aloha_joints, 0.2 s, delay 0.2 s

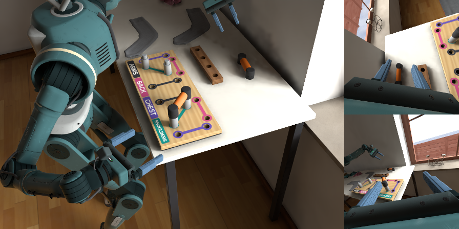R joints -36 29 65 122 129 -76 123, 285 -390 255, 71 70 -10, 69 -72 -5, 110. L joints 77 59 -64 96 -84 66 -60, 556 230 250, 41 -51 -76, -89 -6 -44, 54. Torso joints 387. Base. Camera 426 -1032 983, -7 72 -69, 100 4 -6
[1.339, 1.031, -1.113, 1.683, -1.464, 1.155, -1.040, 0.49, -0.630, 0.512, 1.130, 2.135, 2.247, -1.335, 2.147, 1.00, 0.387, 0.000, 0.000, 0.000]

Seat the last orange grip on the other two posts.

[1.227, 1.023, -1.135, 1.499, -1.513, 1.029, -1.150, 0.49, -0.630, 0.512, 1.130, 2.135, 2.247, -1.335, 2.147, 1.00, 0.387, 0.000, 0.000, 0.000]
